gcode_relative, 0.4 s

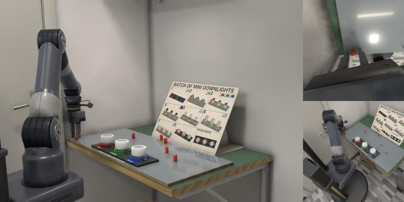R 421 259 34, 0 -1 -100, -4 -100 1, 30. Base. Camera -649 -1051 453, 78 61 -16, 61 -79 -3

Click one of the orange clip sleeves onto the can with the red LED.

G91 G1 X0.1 Y-0.1 Z-0.2 A0.2 B-0.1 C0.1 S0.0
